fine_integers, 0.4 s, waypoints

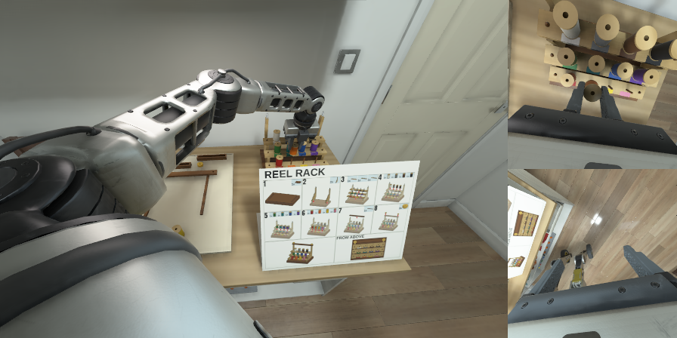R 387 -314 264, 0 0 -100, 0 -100 0, 110. L 632 285 156, 18 18 -97, 70 -71 0, 28. Base. Head 40 43. Camera 104 53 549, 56 47 -68, 64 -77 0
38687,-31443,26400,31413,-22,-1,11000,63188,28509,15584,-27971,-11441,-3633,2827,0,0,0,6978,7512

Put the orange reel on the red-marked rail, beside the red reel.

38663,-31438,26390,31416,-23,0,11000,63202,28473,14135,-27986,-11434,-3652,1826,-3,-2,-4,6983,7511
